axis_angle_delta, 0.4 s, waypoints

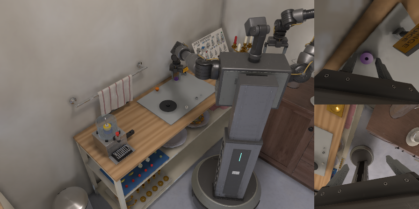R 372 -200 1175, 0 0 -100, 0 -100 0, 110. L 624 456 778, 0 0 -100, -15 -99 0, 54. Base. Camera -1212 337 2094, 74 12 -66, 13 -99 -4

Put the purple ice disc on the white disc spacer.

right position: 0.0 0.1 0.1
left position: -0.1 0.0 -0.9; rotation: 0.11 0.32 0.94 0.1
base: 0.0 0.0 -0.1
